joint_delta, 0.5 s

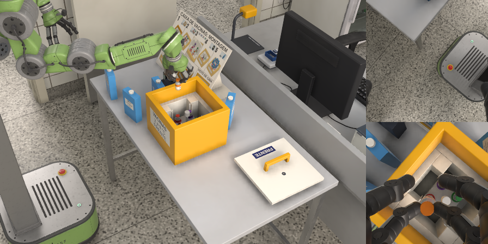R joints 28 5 79 25 65 -121 68, 591 -357 298, 32 28 -90, 65 -76 0, 24, tips 18 -20 147, 18 20 146, -18 13 148, -18 -14 149. L joints 29 -41 41 123 137 159 134, 317 213 228, 24 -32 -92, -78 -62 1, 126, tips 18 74 147, 18 -74 147, -18 -74 147, -18 74 147. Torso joints 792. Base. Camera -122 -1559 1355, 38 62 -68, 86 -51 1

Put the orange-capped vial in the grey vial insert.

R571593293486449612296500i500500500m500484494r500517493 L500500500500499500500500 B500500500
